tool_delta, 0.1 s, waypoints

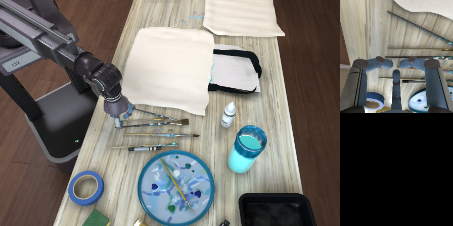R -208 814 509, 0 100 0, 90 0 -44, 17, tips 0 -17 133, 14 8 133, -14 8 133. Camera 862, -2 83 55, 100 2 0

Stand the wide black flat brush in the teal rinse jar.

R500500528500500502501t500500500i500500499m500500500
